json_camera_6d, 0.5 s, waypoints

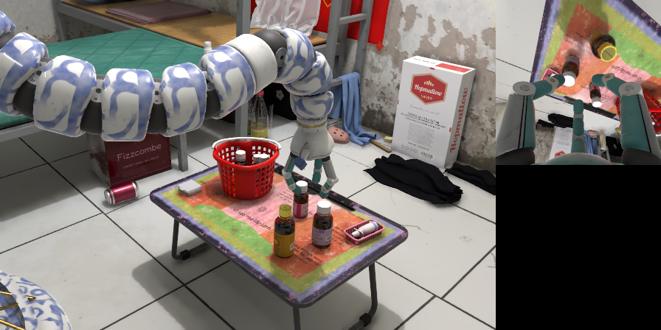R 142 46 1099, 8 84 54, -63 -38 68, 48, tips 0 -32 147, 28 16 147, -27 16 146. Camera 980, -1 -88 -47
{"arm": {"position": [0.142, 0.046, 1.099], "rotation": [-0.776, 0.392, -0.495, -0.626, -0.383, 0.679], "gripper": 0.048, "thumb": [0.000, -0.032, 0.147], "index": [0.028, 0.016, 0.147], "middle": [-0.027, 0.016, 0.146]}}

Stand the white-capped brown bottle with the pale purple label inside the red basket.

{"arm": {"position": [0.172, 0.063, 1.122], "rotation": [-0.745, 0.447, -0.496, -0.658, -0.367, 0.657], "gripper": 0.049, "thumb": [0.000, -0.032, 0.147], "index": [0.029, 0.017, 0.146], "middle": [-0.028, 0.017, 0.146]}}
